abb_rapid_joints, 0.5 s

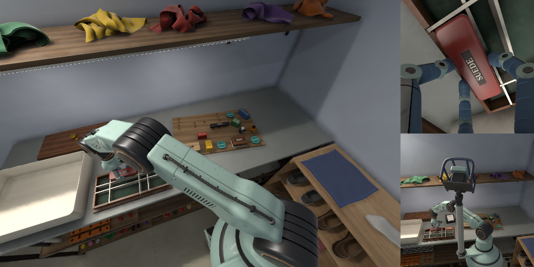R joints -45 64 59 -1 55 -75, 448 473 58, -4 0 -100, -51 86 2, 43, tips 0 -26 144, 35 20 147, -21 7 144. Torso joints 321. Base. Head -19 53. Camera 39 186 765, 57 -19 -80, -32 -95 0
MoveAbsJ [-45.3,64.1,59.1,-1.3,55.4,-74.8], vmax, fine, tool0;
g_MoveTo 43.1;
Set_thumb [0.0,-26.5,144.4];
Set_index [34.8,19.8,147.3];
Set_middle [-21.1,6.7,143.7];
Set_torso [321.2];
Set_base [0.0,0.0,0.0];
Set_head [-18.5,52.8];

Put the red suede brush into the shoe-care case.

MoveAbsJ [-45.3,64.0,59.1,-1.3,55.5,-74.8], vmax, fine, tool0;
g_MoveTo 71.8;
Set_thumb [0.0,-41.8,145.8];
Set_index [42.9,24.6,146.5];
Set_middle [-37.0,19.2,145.8];
